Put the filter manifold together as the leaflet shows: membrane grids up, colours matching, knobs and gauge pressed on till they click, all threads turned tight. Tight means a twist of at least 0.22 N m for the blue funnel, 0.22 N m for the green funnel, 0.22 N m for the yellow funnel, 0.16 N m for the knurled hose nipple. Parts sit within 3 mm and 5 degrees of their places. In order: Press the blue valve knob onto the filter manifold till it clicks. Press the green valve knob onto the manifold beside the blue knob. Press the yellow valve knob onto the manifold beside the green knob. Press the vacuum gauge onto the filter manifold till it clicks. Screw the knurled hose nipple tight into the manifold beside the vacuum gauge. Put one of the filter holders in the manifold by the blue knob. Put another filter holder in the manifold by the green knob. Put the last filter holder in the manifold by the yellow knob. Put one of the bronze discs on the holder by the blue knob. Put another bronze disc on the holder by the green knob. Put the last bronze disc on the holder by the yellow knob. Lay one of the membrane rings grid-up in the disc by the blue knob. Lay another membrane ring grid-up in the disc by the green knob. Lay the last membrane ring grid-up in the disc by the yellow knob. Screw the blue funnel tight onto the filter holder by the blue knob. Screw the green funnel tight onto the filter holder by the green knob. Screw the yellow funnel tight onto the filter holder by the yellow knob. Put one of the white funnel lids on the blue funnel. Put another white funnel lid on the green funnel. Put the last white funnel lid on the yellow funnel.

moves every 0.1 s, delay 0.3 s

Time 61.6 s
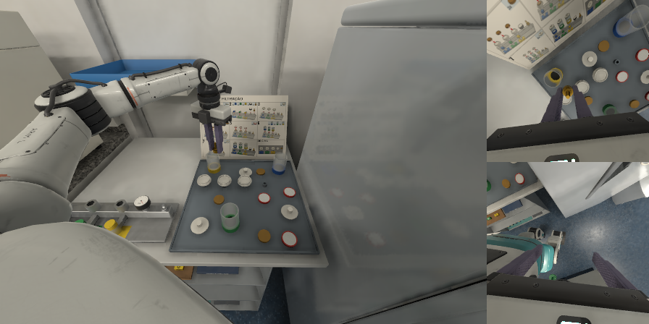C540 R560551216500600500585500447128e608505162 L471592376500600501589500454026e415533329 E531540

L471509464499482500500
L470511462499482500500
L469512461499482500500
L469512461499482500500
L469512462499483500500
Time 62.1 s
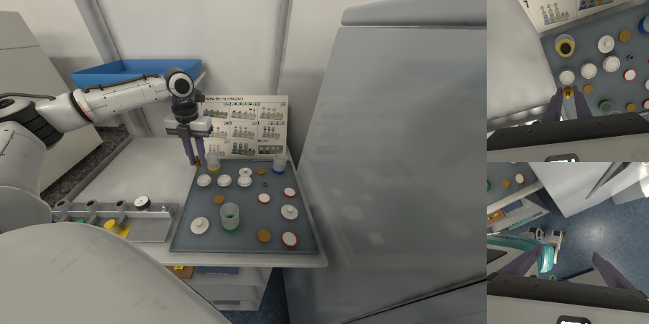C540 R560551216500600500585500447128e608505162 L457595358500600501599500487026e396536318 E531540

L470512464499483500500
L474511468499482500500
L478510472499483500500
L483511478499490500500
Re501500500 L487512484499496500500e491504481
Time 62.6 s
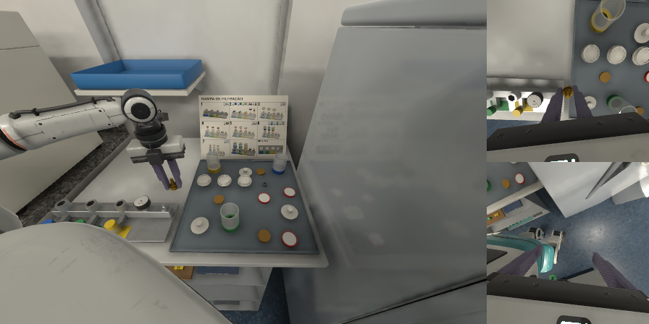C540 R560551216500600500585500447128e608505162 L440602338500600501598499520026e378538299 E531540

L492510491
L498506498
L500503500
L500501500
hold
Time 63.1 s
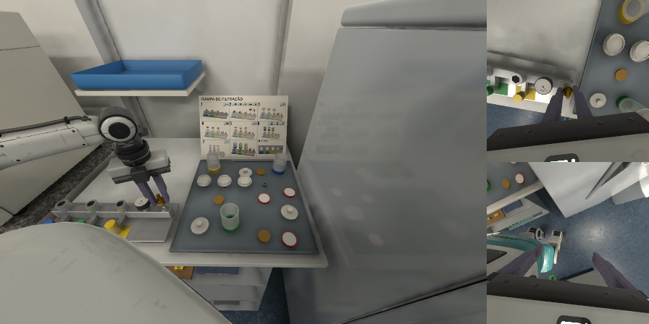C540 R560552216500600500585500447128e609505162 L433608329501600500594499533026e371539286 E531540

hold
hold
L500502500
L500505499
L500506499
L500507500
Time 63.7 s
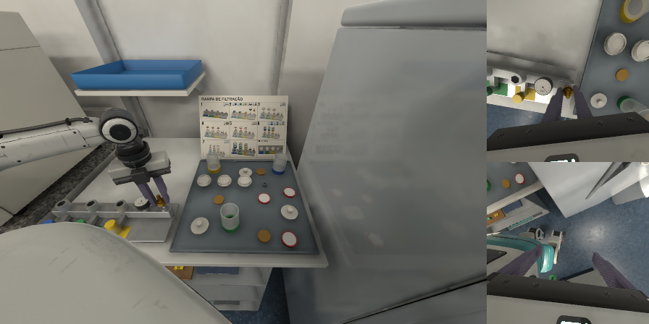C540 R560552216500600500585500447128e608505162 L433608329500600500594500533026e371539286 E531540

L500507500
L500507500
hold
hold
hold
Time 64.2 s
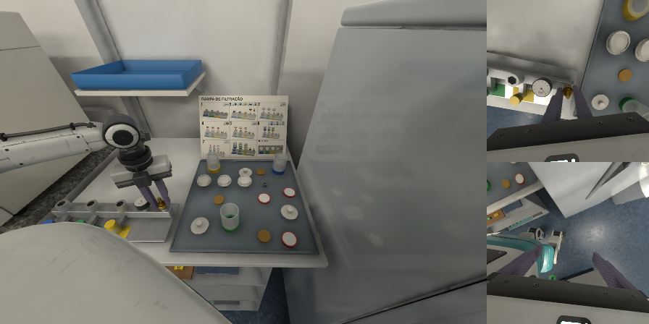C540 R560552216500600500585500447128e608505162 L433611329500600500594500533026e371539286 E531540

L500502499500522500500
L500502499500543500500
L500502499500551500500
L500502499500552500500
L500501499500552500500e501501502
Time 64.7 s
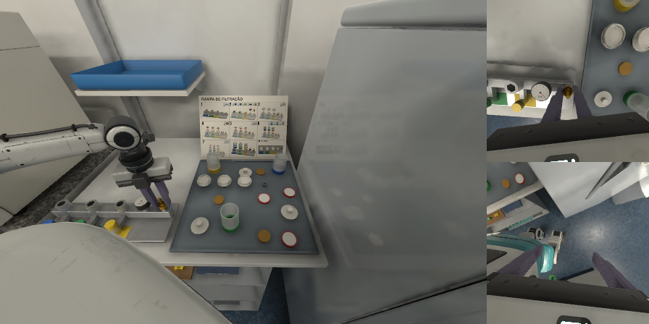C540 R560552216500600500585500447128e608505162 L433612329500600500599500512026e371539286 E531540

L500501499500552501500
L500501499500552500500
L500501499500552500500e500501502
L501501499500552500500
L501501499500552500500
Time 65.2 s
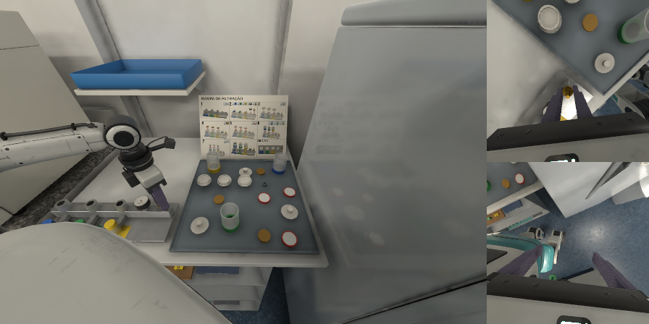C540 R560551216500600500585500447128e608505162 L433612329500600500559500419026e371538286 E531540

L501501499500552500500
L500501499500551500500e500501501
L500501499500551500500
L500501499500552500500
L501501499500552500500
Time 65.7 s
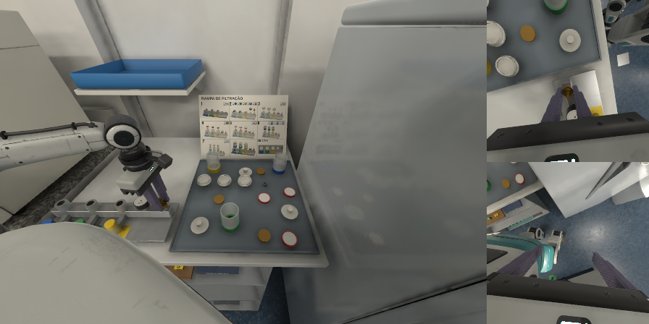C540 R560551216500600500585500447128e608505162 L433611329500600500476500403026e371537286 E531540

Re500499500 L501500499500551500500e500502500
L500500499500551500500
L500500499500552500500
L500500499500552500500
L500500499500551500500
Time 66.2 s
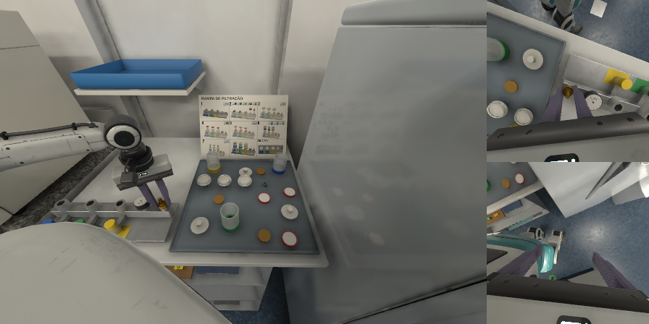C540 R560551216500600500585500447128e608505162 L433612329500600500406500465026e371538286 E531540

L500500499500551500500e499502500
L500500499500548500500
L500500499500530500500
L500500499500511500500
hold
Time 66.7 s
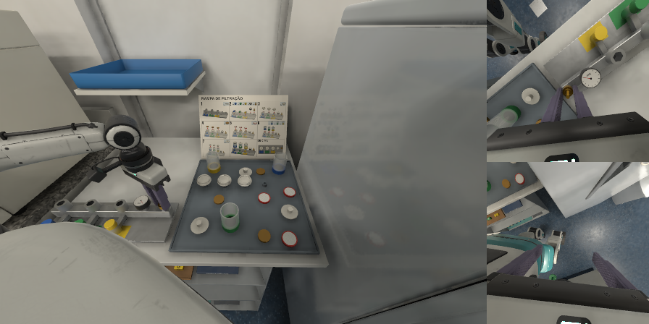C540 R560551216500600500585500447128e608505162 L433611329500600500423500564026e371538286 E531540

hold
L500500499500499500510
hold
hold
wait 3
L500500501500496500500
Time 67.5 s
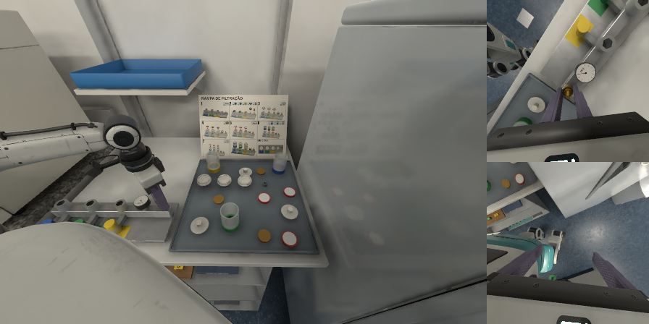C540 R560551216500600500585500447128e608505162 L433611329500600500430500571026e371537286 E531540

L500500501500478500500
L500500500500459500500
L500500500500450500500
Re500499500 L500500500500449500500e500503500
L500500500500449500500
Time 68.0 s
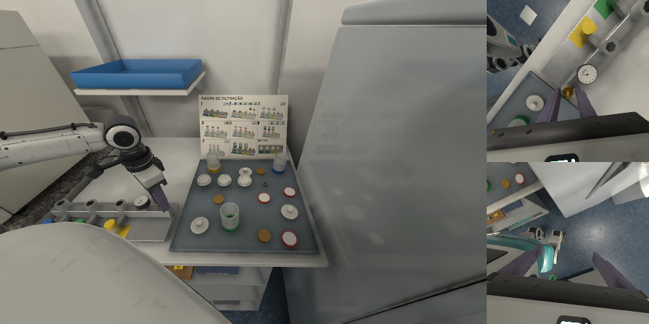C540 R560551216500600500585500447128e608505162 L433612329500600500415500553036e371537286 E531540

L500500500500449500500
L500500499500448500500
L500499500500448500500
L500500500500449500500e500503501
L500500500500449500500
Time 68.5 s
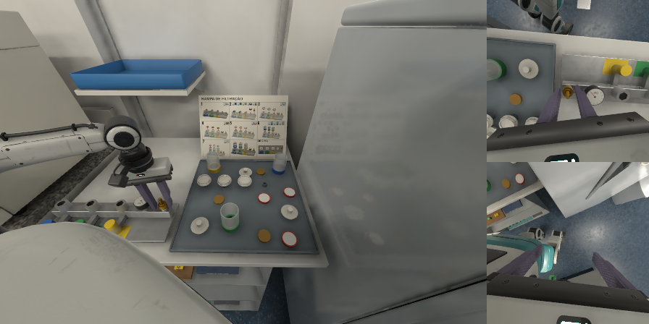C540 R560551216500600500585500447128e608505162 L433612329500600500405500470036e371538286 E531540

L500500500500448500500
L500500500500448500500
L500500500500449500500
Re500499500 L500500500500449500500e500502501
L500500500499448500500
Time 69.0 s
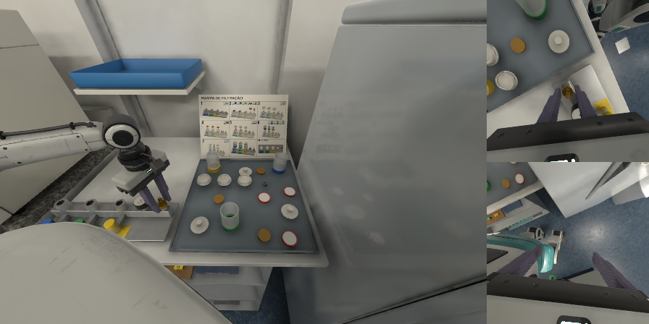C540 R560551216500600500585500447128e608505162 L433611329500600500481500402036e371537286 E531540

L500500501500448500500
L500501500500449500500
Re500499500 L500500500500449500500e500502500
L500500500500448500500
L500500500500448500500
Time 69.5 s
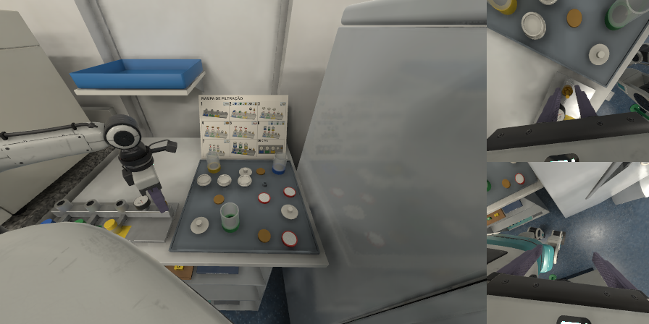C540 R560551216500600500585500447128e608505162 L433611329500600500563500423036e371538286 E531540

L500500499500449500500
L500500500500449500500
Re501500500 L500500500500448500500e500503499
L501500500500448499500
L501500500500449499500
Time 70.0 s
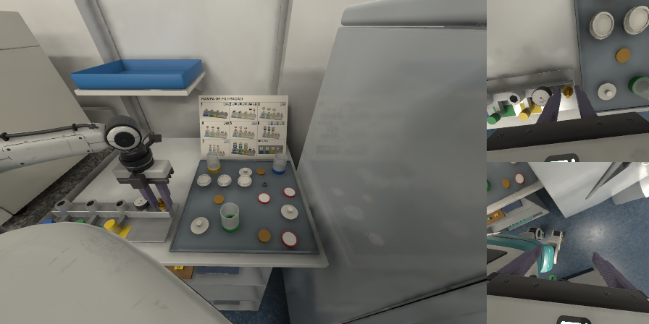C540 R560551216500600500585500447128e608505162 L433612329500600500598500518036e371538286 E531540

L500500500500449500500
L500500500500448500500
L500500500500448500500e501502500
L500500500500449500500
L500500500500452500500
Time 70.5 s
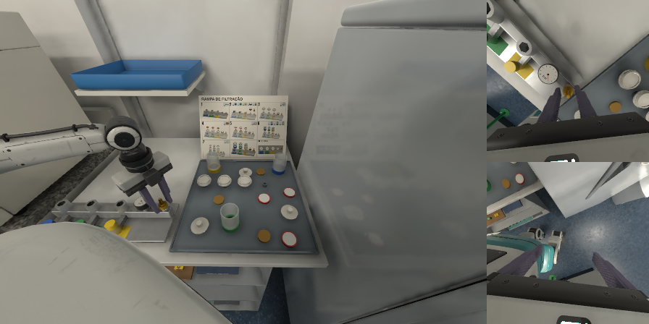C540 R560552216500600500585500447128e608505162 L433612329500600500549500587036e371539286 E531540

L500500500500470500500
hold
L500500500500499500500
L500500500500500500464
hold
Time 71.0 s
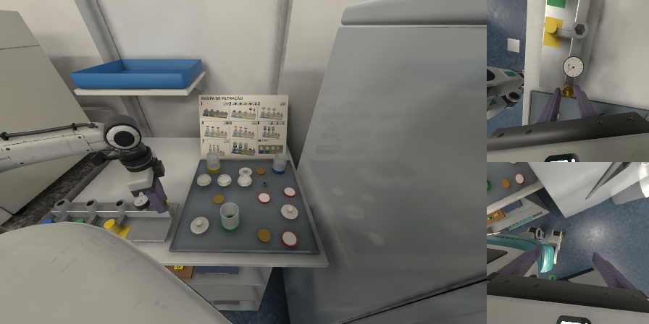C540 R560551216500600500585500447128e608505162 L433612329500600500468500595036e371538286 E531540

hold
hold
hold
hold
L500500499500504500500
L500500499500522500500
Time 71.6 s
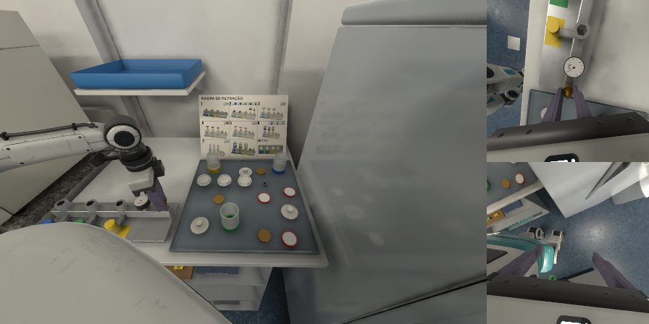C540 R560551216500600500585500447128e608505162 L433612329500600500467500594025e371538286 E531540

Re500499500 L500500499500541500500e500502499
L500500499500550500500
L500500499500551500500
L500500499500551500500
L500500499500552500500
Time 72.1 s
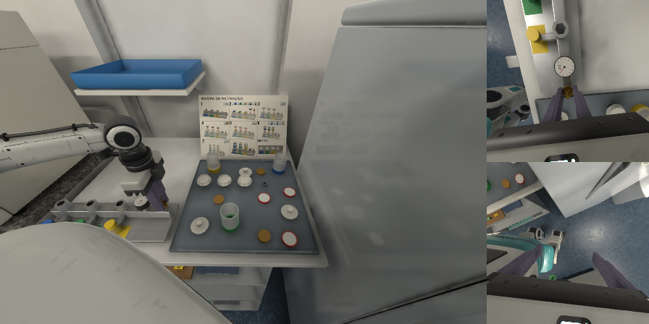C540 R560551216500600500585500447128e608505162 L433612329500600500517500599024e371539286 E531540

L500500499500552500500e500502500
L500500499500551500500
L500500499500551500500
L500500499500552500500
L500500499500552500500
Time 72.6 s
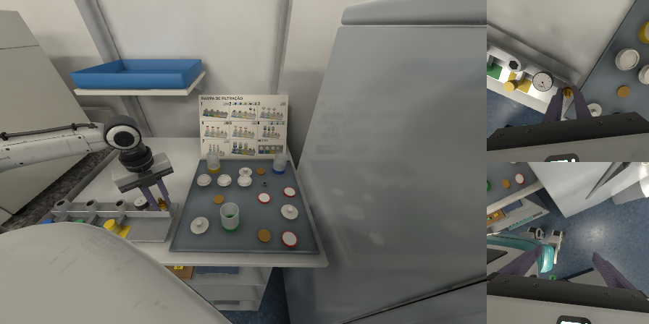C540 R560551216500600500585500447128e608505162 L433611329500600500591500542024e371538286 E531540

Re500499500 L500500499500551500500e500502500
L500500499500551500500
L500500499500552500500
L500500499500552500500
L500500499500551500500
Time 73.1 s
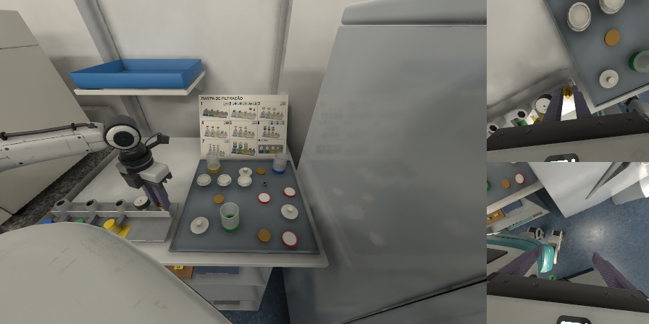C540 R560551216500600500585500447128e608505162 L433612329500600500586500449024e371538286 E531540

Re500499500 L500500499500551500500e500503501
L500500499500552500500
L500500499500552500500
L500500499500551500500
L500500499500551500500
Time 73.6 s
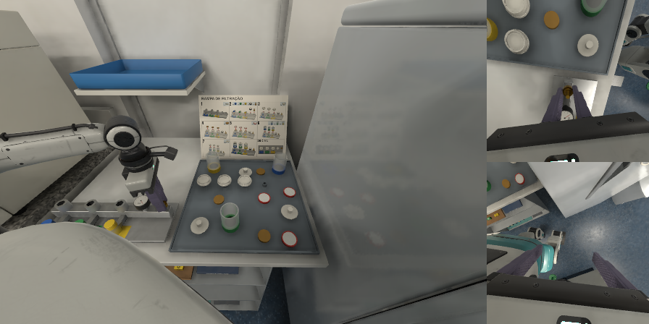C540 R560551216500600500585500447128e608505161 L433612329500600500506500400024e371538286 E531540

L500500499500552500500e500501501
L500500499500552500500
L500500499500551500500
L500500499500551500500
Re500499500 L500500499500552500500e500502500
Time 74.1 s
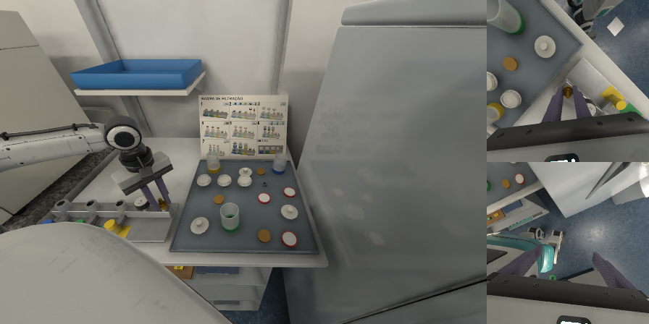C540 R560551216500600500585500447128e608505162 L433612329500600500421500439024e371538286 E531540

L500500499500552500500
L500500499500551500500
L500500499500551500500
L500500499500548500500
L500500499500530500500
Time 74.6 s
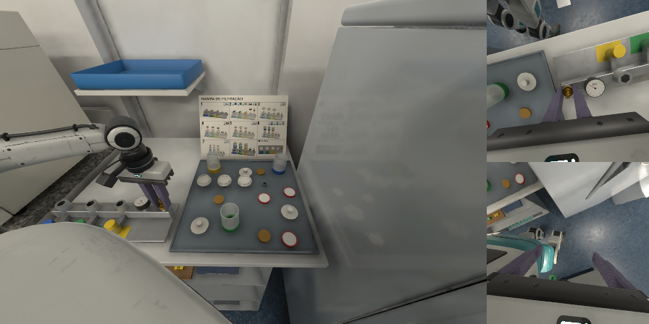C540 R560551216500600500585500447128e608505161 L433612329500600500402500521024e371538286 E531540

L500500499500511500500
hold
hold
L500500499500499500512
hold
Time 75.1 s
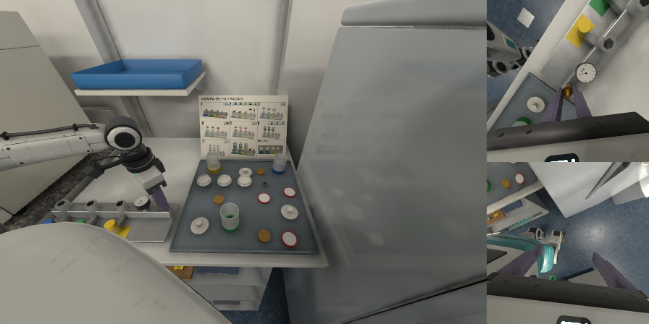C540 R560551216500600500585500447128e608505161 L433612329500600500429500570024e371537286 E531540

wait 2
L500500499500500500500
hold
L500500501500496500500
L500500501500478500500e499503500
L500500500500459500500
